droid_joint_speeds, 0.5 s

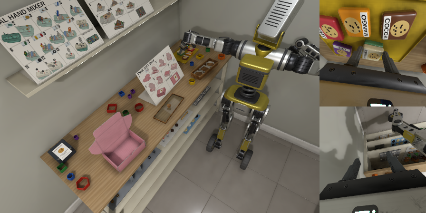R joints 58 48 -61 125 84 -83 -20, 350 -94 143, 0 41 -91, -100 0 1, 72. L joints 75 95 -103 73 76 -52 69, 287 729 48, 7 40 -92, -99 16 -1, 55. Torso joints 463. Base. Camera -1156 -149 1133, 50 44 -74, 57 -81 -10

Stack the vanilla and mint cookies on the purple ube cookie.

[0.00, 0.00, 0.00, 0.00, 0.00, 0.00, 0.00, 0.34, -0.02, -0.02, -0.02, -0.02, 0.01, 0.03, 0.01, 0.38, 0.000, 0.000, 0.000, 0.000]
